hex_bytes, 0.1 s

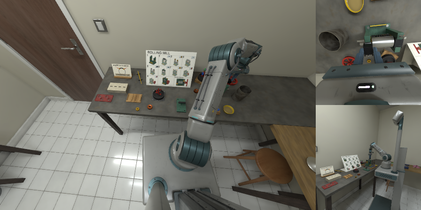R 541 569 587, 1 100 -1, -100 1 9, 28. Base. Camera 1565, 0 85 53, 100 0 0

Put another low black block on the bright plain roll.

7FE80084C800800800FED800800800
